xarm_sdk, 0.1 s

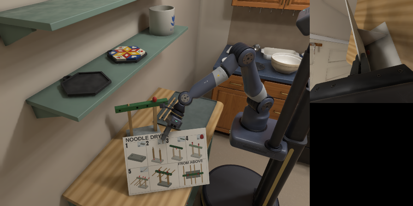R 463 464 1093, 25 66 -71, 49 -72 -50, 3. Base. Camera 142 1182 1865, 37 -73 -58, -90 -44 -2
arm.set_servo_cartesian([463.0, 463.7, 1093.5, -144.9, -29.9, 14.8])
arm.set_gripper_position(21)
base.move(0.0, 0.0, 0.0)

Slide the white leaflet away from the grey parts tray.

arm.set_servo_cartesian([463.5, 462.9, 1092.7, -145.5, -29.7, 15.1])
arm.set_gripper_position(207)
base.move(0.0, 0.1, 0.0)
